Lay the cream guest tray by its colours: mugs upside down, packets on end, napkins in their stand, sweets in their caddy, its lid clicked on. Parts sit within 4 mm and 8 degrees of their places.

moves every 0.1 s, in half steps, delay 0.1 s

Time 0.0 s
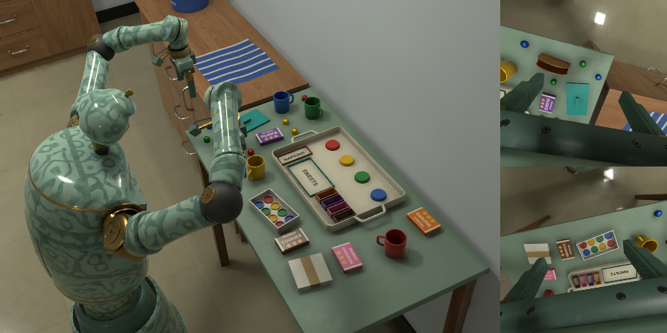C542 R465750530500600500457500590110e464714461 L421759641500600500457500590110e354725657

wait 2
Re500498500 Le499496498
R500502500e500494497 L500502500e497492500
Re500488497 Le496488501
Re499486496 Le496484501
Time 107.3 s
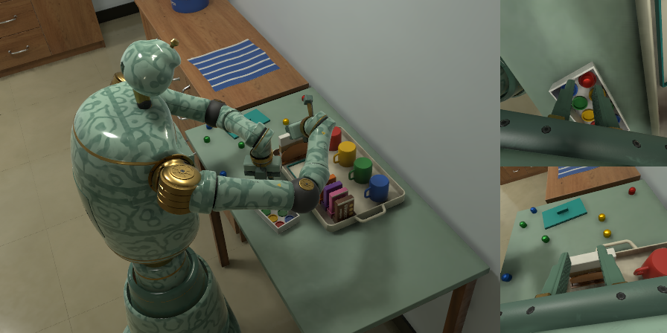C542 R509788612466557575591498542040e509755501 L482811568500600501599500485027e444775624

L487462615e467472596
L493470623e454480588
L500478625e449486579
L504484626501498502500e448478574
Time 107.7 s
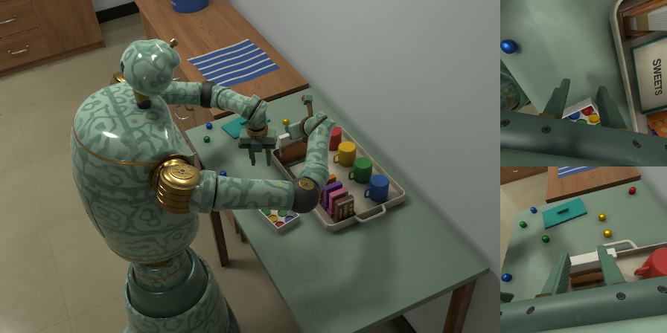C542 R509788612466557575591498542040e508755501 L480803592501600500599499486040e437770643

L508492628e447478567
R492496499499498498500 L513494627e450486552
R468496494496492493500 L516500624e454500538
R440494489490482485500 L519502625e461504526
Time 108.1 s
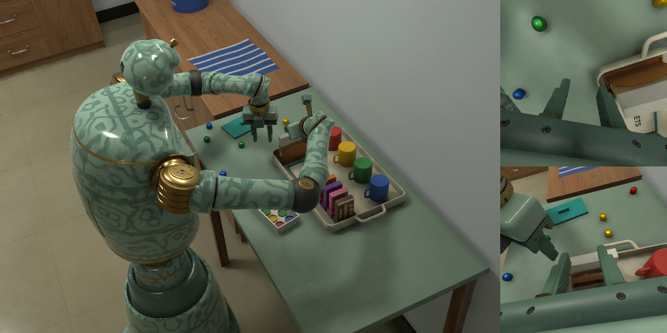C542 R507788612466558574590498543040e509755501 L482801619500600500599500487040e426766657

R412500481481468472500 L524506625502498499500e471508515
R394506476473456463500 L527510622e483510505
R387514471469452458500 L532518621502498499500e499510493
R389518470469452458500 L540524616e517510483
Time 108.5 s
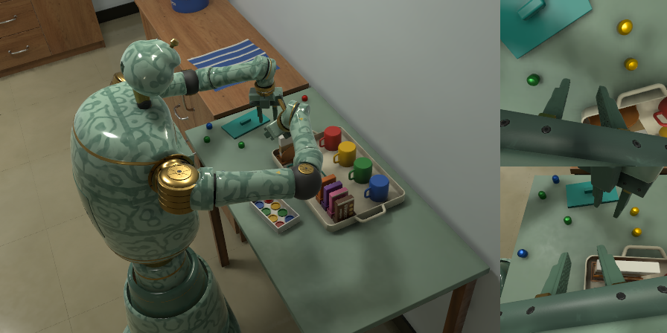C542 R488789608465576555575488565040e510746504 L487803646500600500599500488040e420767661

R390524469470452460500 L553532603502498499500
R393532469470454460500 L559540576
R398538472470454460500 L553538528
R407548472470454460500 L537528491504498499500
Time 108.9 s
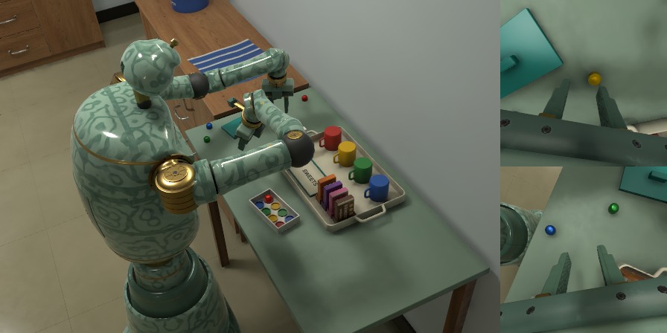C542 R465795602477594525543487589040e507732520 L498811666499600499599501489040e427768655

R418562473471454461500 L519512486
R433570479475462469500
R457564490486476481500
R476550494495490491500
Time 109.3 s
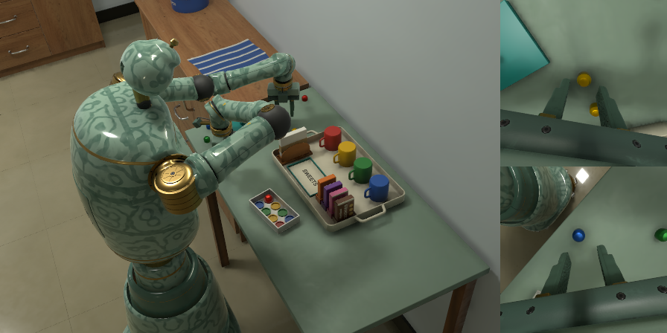C542 R450809597499600502512498599040e494726542 L502813664499600500599501490040e431768651

R492526497
R499506498500500500500
hold
hold
R502510499500500500497 L500508500500500500497
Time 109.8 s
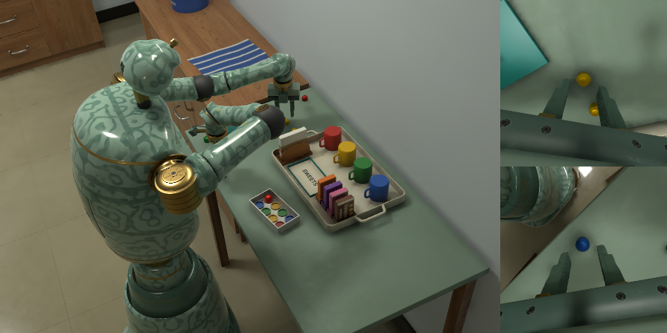C542 R448813597501600501510499600040e490729547 L502813664499600500599501490040e431768651

R503520497 L498518501500500500496
R503524497500500500497 L498526501
R502526499 L500526500500500500497
R500524500500500500497 L499524498
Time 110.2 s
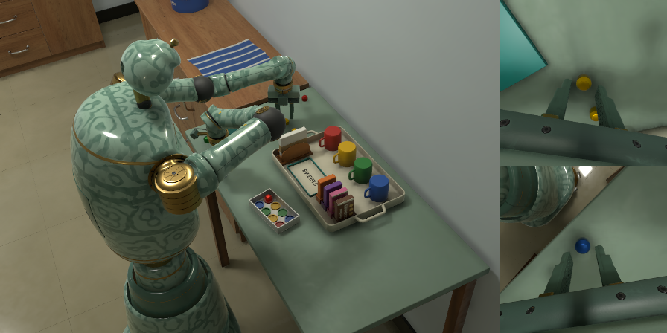C542 R449817596501600500510499600034e490731547 L502817664499600500599501490036e431769651

R500518500 L499520498500500500497
R499512498500500500497 L500512500
R499508498 L500506500
R500504500 L499502498
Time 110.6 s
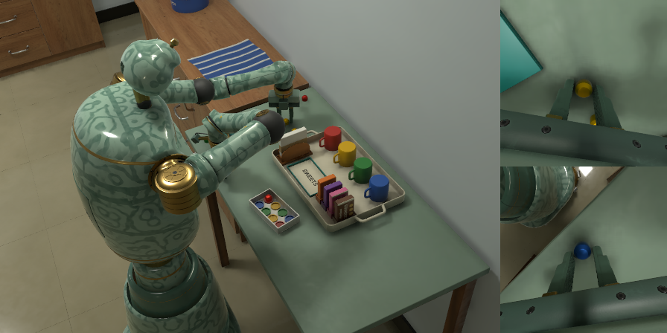C542 R449821596501600500510500600028e490734547 L502821664499600500599501490030e431770650

hold
hold
R499498498500500500497 L500500500500500500497
R499498498500500500496 L500500500500500500496
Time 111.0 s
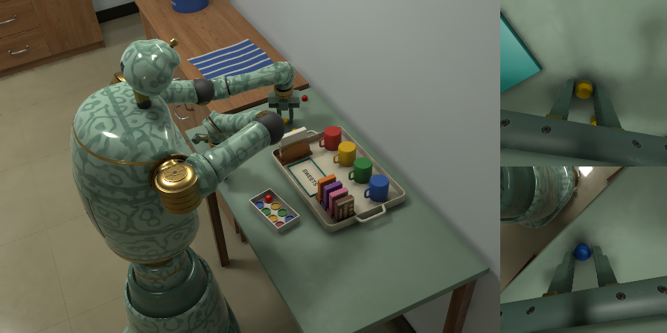C542 R449822596501600500510500600028e490734547 L502822664499600500599501490030e431771650

R500500500500500500497 L500498500500500500497
R500500500
R500500500500500500497 L499498498502500499497
hold
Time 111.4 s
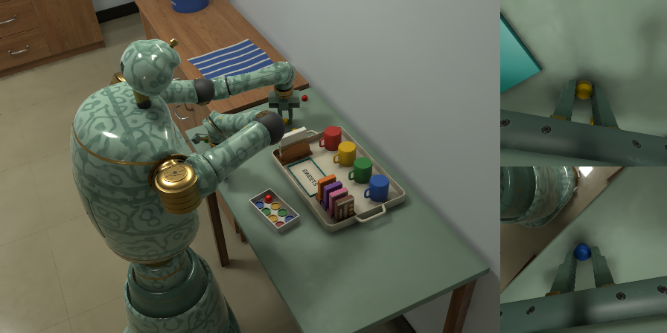C542 R449822596501600500510500600023e490734547 L502822664499600500599501490024e431770650

R499500498502500499496 L498500501500500500500
R499500498502500499508
L499498498
hold
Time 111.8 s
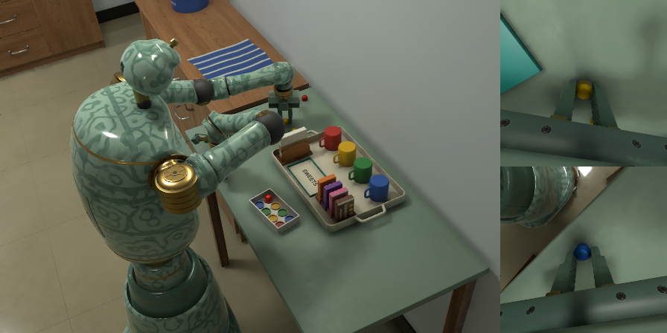C542 R449822596501600501510499600023e490734547 L502822664499600500599501490023e431771650

hold
L500498500
hold
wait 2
R502480496 L499478498
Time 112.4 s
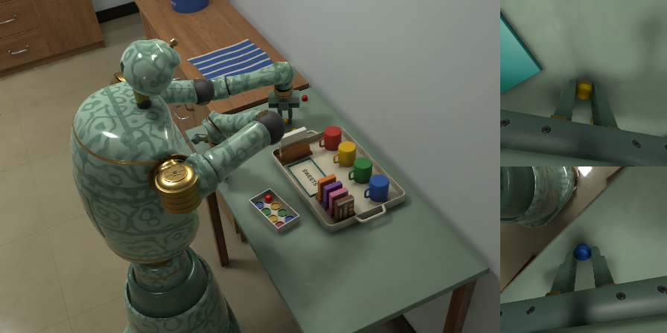C542 R449822596501600501510499600023e490734547 L502822664499600500599501490023e431771650

R508462485 L497452497
R529460451 L496422480500506500500
R550470417500498500500 L493408456500512500500
R562478398 L492412427500520500500
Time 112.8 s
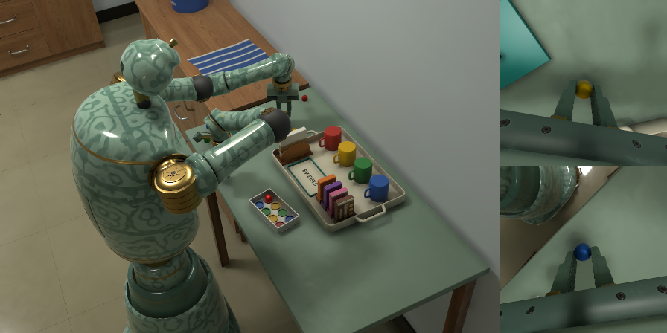C542 R453815590501600501509499600023e494729543 L501810661500600500599500487023e431769652

R566482390498496501500 L489424406500526500500e505468517
R567486385 L486440390500528503500e509460516
R567490385499498498500 L484454384500528503500e516456510
R570492386499498498500 L484468378497528503500e521462500
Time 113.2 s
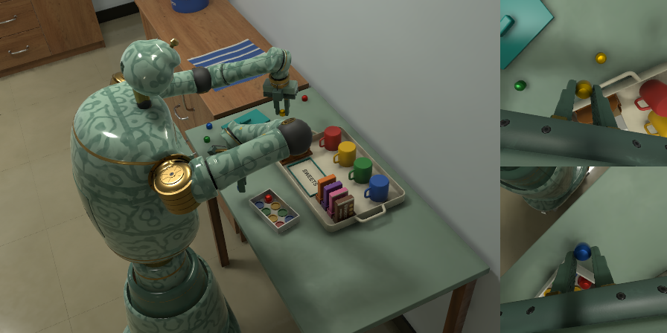C542 R467812566500600502507498600023e506722521 L499795641500600502595500469023e431762655

R569492387 L483476374497528503500e529474485
R567494385497498500500 L483486374498526501500
R567496385e496494349 L483492374498526501500
R567498385499498498500e482522330 L483500371498526501500
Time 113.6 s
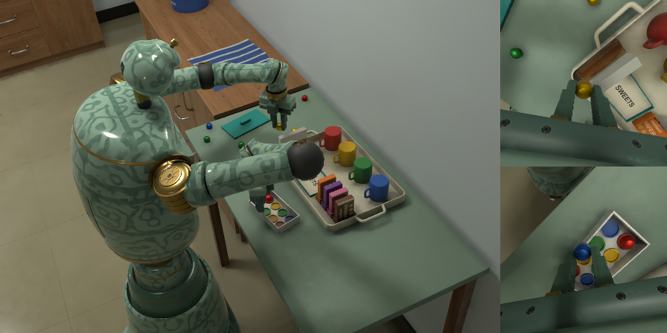C542 R481810542500600501506499600023e511716492 L496791615500600502587501451023e437757653

R569500384499496498500e461546327 L484504373498526501500
R569502387e441554339 L486512377498526501500
R564506394496498498500e431556361 L484520378498526501500
R550510414e440542401 L484532381499528498500
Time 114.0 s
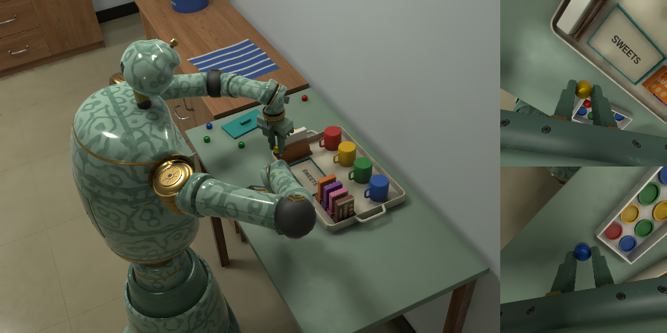C542 R495810518500600502504498600023e503724456 L493793588499600501576501435023e446757640

R534512441e458528443 L485540386499528498500
R518508471 L486556396498526501500
R506504489 L489566409500522500500
L493564440499514498500
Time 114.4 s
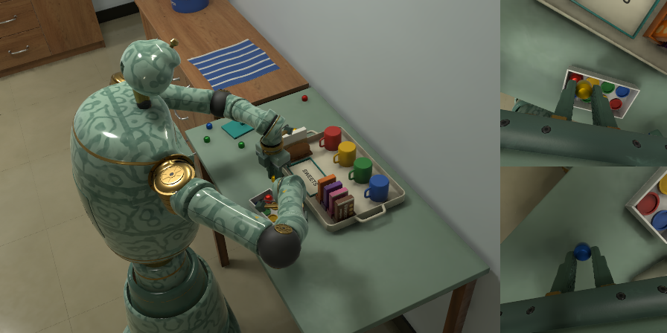C542 R501812508500600500503500600023e493730441 L491803564499600501561502421023e451765622

L495554467499506498500e480550462
L498532489499502498500
hold
hold
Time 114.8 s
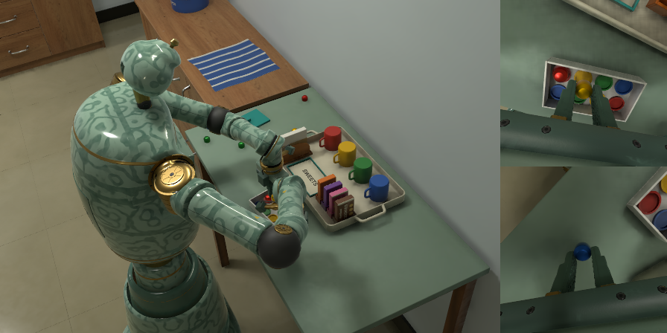C542 R501812508500600500503500600023e493731441 L490813557499600501557501418023e448774613

hold
hold
hold
L498510501
L498522501
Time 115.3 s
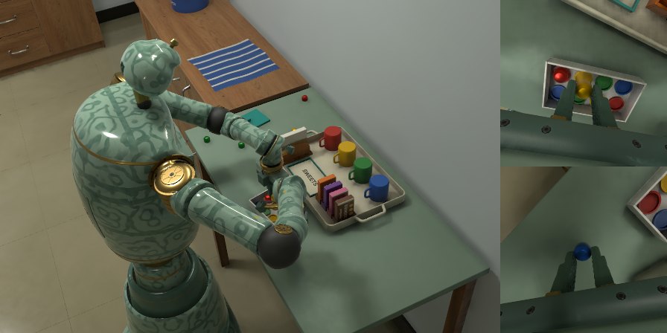C542 R501812508500600500503500600023e493731441 L490813558500600501557501418023e448775613

L498526501
L500524500
L500522500
L499518498
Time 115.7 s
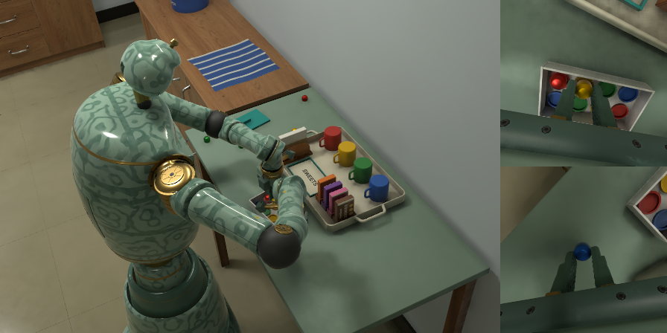C542 R501812508500600500503500600023e493731441 L490818558500600501557501418023e446778612

L498512501
L498506501
L500502500
L499500498500500500504
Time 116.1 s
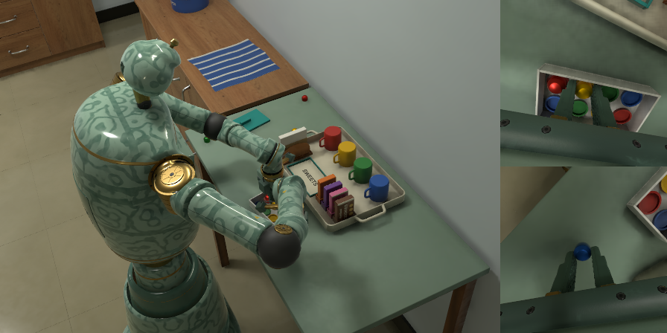C542 R501812508500600500503500600023e493731441 L490821558500600501557501418023e444780611

hold
hold
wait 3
L500498500
L500494500
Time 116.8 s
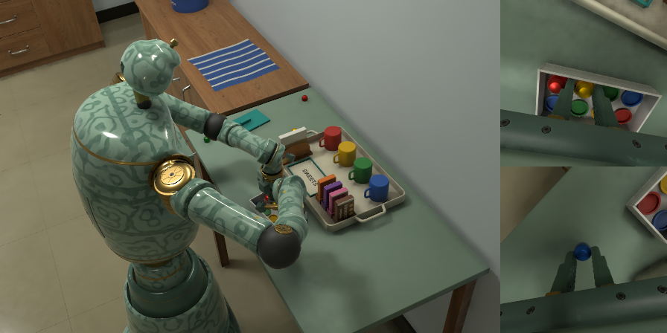C542 R501812508500600500503500600023e493731441 L490821558500600501557501418027e444780611

L499478498
L498462501
L497460508500496500500
R497498505 L490466522500492500500e505484527
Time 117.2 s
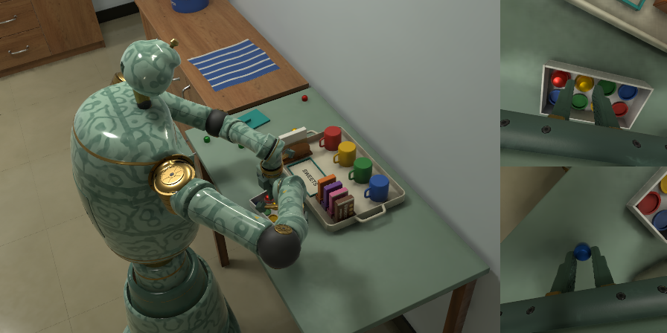C542 R501812508500600500503500600023e493731441 L490815558500600501558501418027e446777612

R488496526 L479474552500480500500e493488556
R475496554 L470480584500470500513e481486588
R459494587 L462488605500464500500e469486604
R447492610 L458492613500462503500e456488608
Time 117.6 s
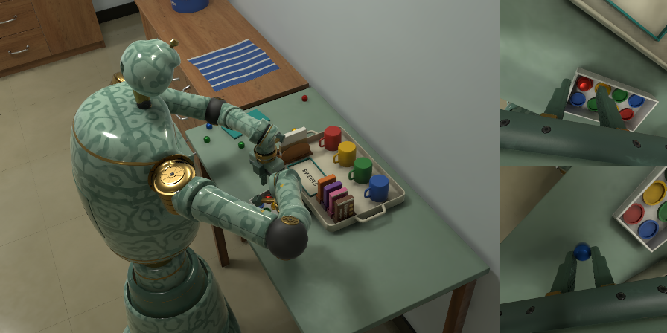C542 R498812516500600500503500600023e498730446 L485810571501600501571500429040e445774624

R442490619 L457496615500464503500e443490602
R441492621 L455498616501468502500e433490596
R442496619 L455500616501468502500e424492590
R446500611 L457502615500468500500e418492582
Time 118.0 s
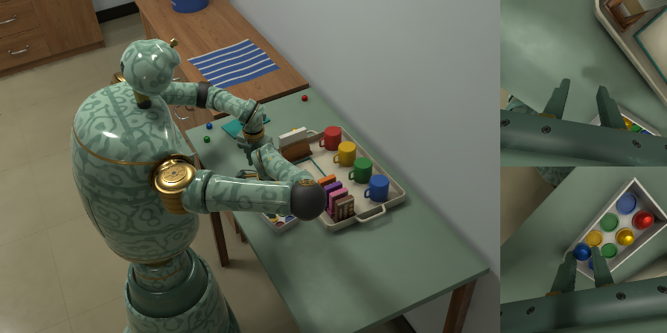C542 R486810541501600499503501600023e510731474 L476809595500600501586500449040e433772646

R457506585 L457506615498466501500e410492573
R472510556 L457506615500466503500e406490563
R487508527503500500500 L457508609501464502500e407490552
L461512601501466502500
